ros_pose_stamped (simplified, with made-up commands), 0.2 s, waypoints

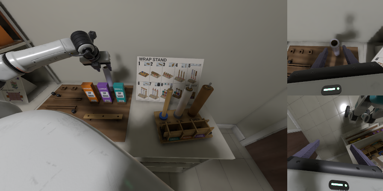R 340 -390 311, 0 0 -100, 0 100 0, 128. L 454 558 215, 47 44 -77, 68 -73 0, 61. Base. Head 34 45. Camera 137 45 526, 59 39 -71, 56 -83 0
right_pose: {position: {x: 0.3401, y: -0.3900, z: 0.3114}, orientation: {x: 0.000, y: -1.000, z: 0.000, w: 0.000}}
right_gripper: {position: 0.1280}
left_pose: {position: {x: 0.4539, y: 0.5576, z: 0.2146}, orientation: {x: -0.876, y: -0.342, z: -0.318, w: 0.126}}
left_gripper: {position: 0.0607}
base: {forward: 0.0000, left: 0.0000, turn_left: 0.000}
head: {pan: 0.593, tilt: 0.786}

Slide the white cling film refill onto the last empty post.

right_pose: {position: {x: 0.3401, y: -0.3901, z: 0.3114}, orientation: {x: 0.000, y: -1.000, z: 0.000, w: 0.000}}
left_pose: {position: {x: 0.4653, y: 0.5677, z: 0.1966}, orientation: {x: -0.876, y: -0.342, z: -0.318, w: 0.126}}
left_gripper: {position: 0.0577}
base: {forward: -0.0001, left: 0.0000, turn_left: 0.000}
